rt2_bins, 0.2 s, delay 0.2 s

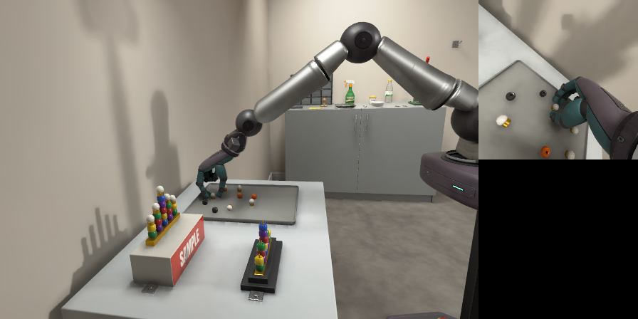R 742 -132 23, 0 0 -100, 98 -20 0, 20, tips 15 29 124, 24 64 125, 6 64 126, -10 40 66, -21 39 60. Base. Camera 691 768 365, -3 -96 -26, -100 5 -5

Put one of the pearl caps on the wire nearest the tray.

0 128 128 128 128 128 128 245 128 129 128 128 124 128 128 126 128 128 128 128 128 128 128 128 128 128
